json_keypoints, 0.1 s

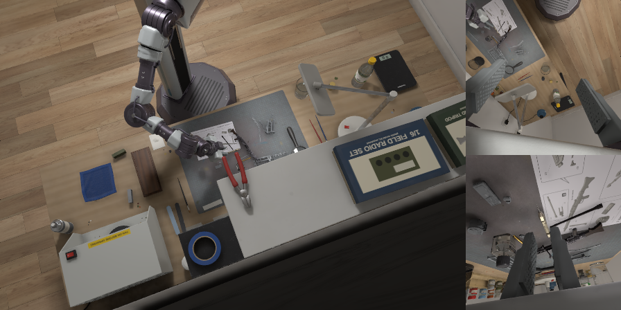R 439 -435 793, 36 35 -87, -70 72 0, 20. L 371 -74 1496, 0 0 -100, 0 100 0, 104. Camera 683 -873 2376, -12 26 -96, 91 42 0
{"right": {"points": [396.2, -476.2, 897.0, 452.9, -448.9, 792.9, 424.9, -420.2, 792.9]}, "left": {"points": [371.5, -74.2, 1615.9, 371.3, -12.0, 1496.1, 371.3, -136.0, 1495.8]}}

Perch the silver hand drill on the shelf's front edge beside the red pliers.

{"right": {"points": [401.4, -467.5, 873.1, 458.5, -439.9, 769.3, 430.6, -411.1, 769.4]}, "left": {"points": [371.5, -74.0, 1615.8, 371.4, -11.9, 1495.9, 371.5, -135.9, 1495.8]}}
